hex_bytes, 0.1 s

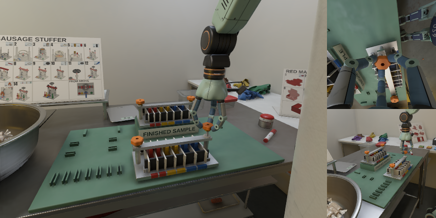R 150 230 485, 1 100 -1, -49 -1 -87, 30, tips 0 -21 146, 21 12 146, -21 13 147. Base. Camera 1225, 1 35 94, 100 -2 0

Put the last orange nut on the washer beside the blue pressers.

7FB7F580C800800800E40800800800800800800800800800800800800
